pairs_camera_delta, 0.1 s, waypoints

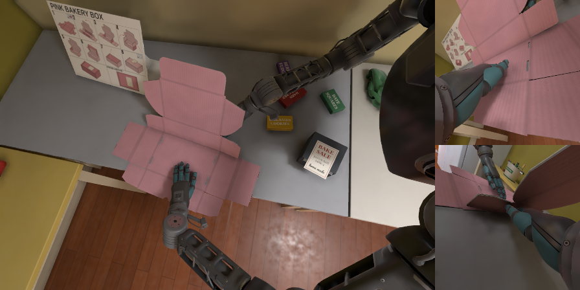R 57 -65 822, -12 38 92, -93 28 -23, 30, tips 57 103 75, 27 143 97, 4 153 102, -18 145 98. L -113 178 787, 5 18 98, 15 97 -19, 29, tips 55 -104 74, 26 -142 98, 4 -154 101, -18 -144 98. Base. Camera 1545, -9 -31 -95

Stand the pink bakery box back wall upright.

R: position x=-22 y=-5 z=-20 rotation rx=+0.5 ry=+1.6 rz=-5.3 grip=-2 thumb thumb_x=-1 thumb_y=+1 thumb_z=-1 index index_x=+0 index_y=+1 index_z=-1 middle middle_x=+0 middle_y=+0 middle_z=+1 ring ring_x=+0 ring_y=+0 ring_z=+0 | L: position x=+3 y=+5 z=+5 rotation rx=-2.5 ry=+0.8 rz=-0.2 grip=-15 index index_x=+1 index_y=-2 index_z=-5 middle middle_x=-2 middle_y=+11 middle_z=+11 ring ring_x=+0 ring_y=+0 ring_z=-1 | base forward=+0 left=+0 turn_left=+0.0
